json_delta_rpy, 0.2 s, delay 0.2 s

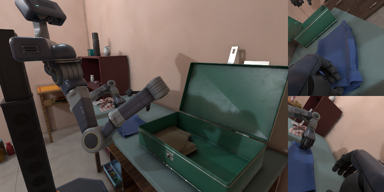R 399 -338 193, 22 41 -88, 42 78 47, 41, tips 15 19 124, 21 75 126, 4 75 125, -13 75 122, -28 77 110. L 426 42 18, 0 -17 -98, 1 98 -17, 13, tips 16 -35 123, 21 -62 124, 4 -64 125, -12 -61 122, -28 -63 109. Base. Camera -27 -923 450, 55 79 -28, 81 -58 -3

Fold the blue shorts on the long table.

{"left": {"position": {"x": -0.5, "y": -1.3, "z": 0.7}, "rotation": {"roll": -1.5, "pitch": 0.1, "yaw": 0.0}, "grip": 0.00, "thumb": {"thumb_x": 2.0, "thumb_y": -16.2, "thumb_z": -7.7}, "index": {"index_x": -1.0, "index_y": 9.5, "index_z": -2.9}, "middle": {"middle_x": 0.0, "middle_y": 5.9, "middle_z": -2.0}}}
